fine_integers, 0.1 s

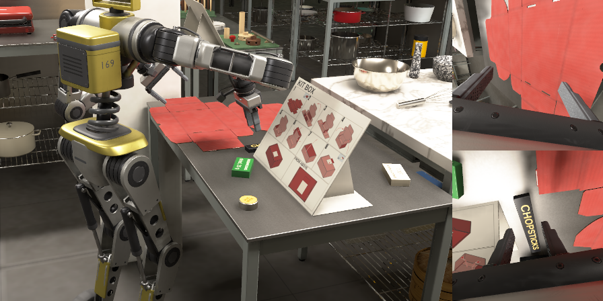R 394 -252 893, 25 -12 -96, 42 91 0, 46. L 398 139 929, 63 -40 -67, -48 47 -74, 110. Base. Camera -1051 -1400 1583, 69 61 -39, 67 -74 2
39377,-25218,89280,6158,28011,-917,4578,39793,13903,92908,-10563,22896,-9427,11000,0,0,0

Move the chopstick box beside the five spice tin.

40395,-26029,85280,6280,28003,-926,4578,39823,13882,92887,-10565,22902,-9421,11000,-1,0,-2
